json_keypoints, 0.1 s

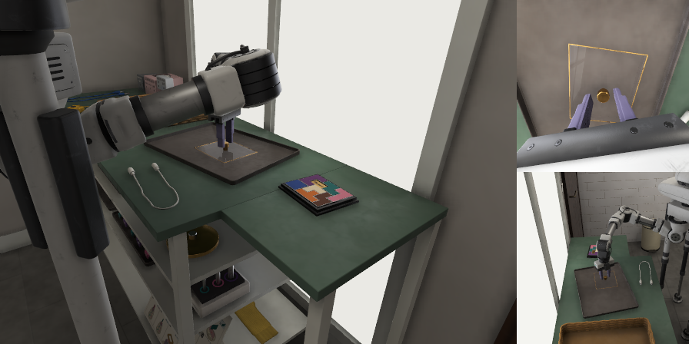R 752 -112 49, -1 0 -100, -98 18 1, 38. Base. Camera -143 -457 403, 87 23 -43, 27 -96 3
{"arm": {"points": [752.4, -111.9, 169.4, 780.1, -117.3, 49.2, 722.9, -106.8, 49.7]}, "base": [0.0, 0.0, 0.000]}

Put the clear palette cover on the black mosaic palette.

{"arm": {"points": [751.8, -111.9, 159.1, 779.4, -117.2, 38.9, 722.2, -106.7, 39.3]}}
